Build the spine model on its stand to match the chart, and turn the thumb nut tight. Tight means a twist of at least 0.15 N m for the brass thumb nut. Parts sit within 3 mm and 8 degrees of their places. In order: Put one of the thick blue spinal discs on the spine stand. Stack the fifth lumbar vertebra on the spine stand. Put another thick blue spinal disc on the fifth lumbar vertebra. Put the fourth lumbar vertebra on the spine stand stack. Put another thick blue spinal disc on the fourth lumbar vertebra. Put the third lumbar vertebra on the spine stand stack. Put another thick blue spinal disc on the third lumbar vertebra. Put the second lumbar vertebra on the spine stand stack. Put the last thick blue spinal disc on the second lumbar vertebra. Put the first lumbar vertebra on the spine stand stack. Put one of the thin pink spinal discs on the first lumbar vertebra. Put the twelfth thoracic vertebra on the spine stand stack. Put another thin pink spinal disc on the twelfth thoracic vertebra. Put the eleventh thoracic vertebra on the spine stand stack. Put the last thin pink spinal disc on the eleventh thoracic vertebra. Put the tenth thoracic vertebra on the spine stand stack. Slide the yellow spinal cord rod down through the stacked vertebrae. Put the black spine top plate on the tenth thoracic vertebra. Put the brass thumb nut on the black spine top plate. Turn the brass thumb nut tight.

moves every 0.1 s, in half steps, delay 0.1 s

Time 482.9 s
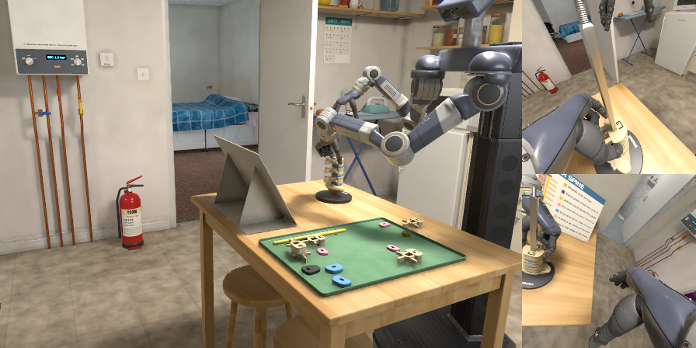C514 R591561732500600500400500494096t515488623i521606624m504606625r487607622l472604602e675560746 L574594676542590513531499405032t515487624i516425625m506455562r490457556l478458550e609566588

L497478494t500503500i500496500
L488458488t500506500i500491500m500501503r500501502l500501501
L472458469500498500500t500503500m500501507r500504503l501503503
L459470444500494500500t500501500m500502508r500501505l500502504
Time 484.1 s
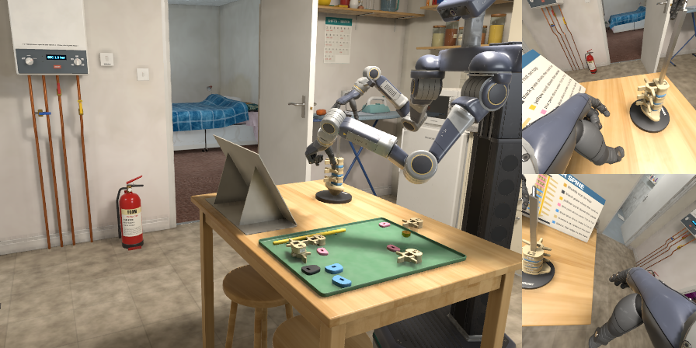C514 R591561732500600500400500494096t515488623i521606624m504606625r487607622l472604602e675560746 L556590628532589532571500429040t515491624i516416625m506457574r490460566l478461559e619575564

L488518378500454500500
L490520378500452500500
L492520377500450500500
L494520379500450500500
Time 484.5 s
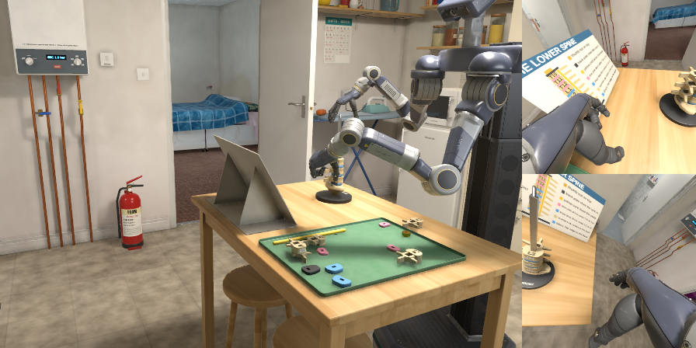C514 R591561732500600500400500494096t515488623i521606624m504606625r487607622l472604602e675560746 L553595601518589542592500460040t515491624i516416625m506457574r490460566l478461559e633583557

L496522379500450498500
L496524379500450498500
L497524381500450500500
L499524380500452500500
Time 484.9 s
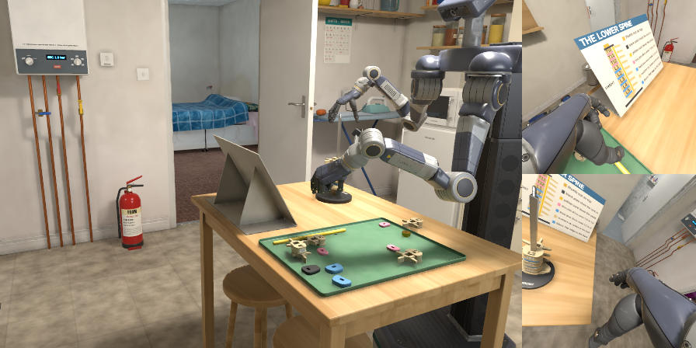C514 R591561732500600500400500494096t515488623i521606624m504606625r487607622l472604602e675560746 L551600575501588547600500498040t515491624i516416625m506457574r490460566l478461559e645588557

L499524380500454500500
L499526380500454500500e520504496
L501528382500456500500e517502493
L503528384498458500500
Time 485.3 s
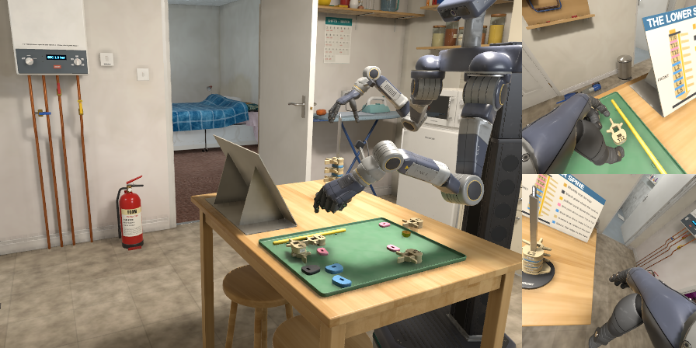C514 R591561732500600500400500494096t515488623i521606624m504606625r487607622l472604602e675560746 L550605548485588545594499534040t515491624i516415625m506457574r490460566l478461559e650590557

L501530384498460500500
L502534386500462502500
L503538394500468502500
L504538408498474500500
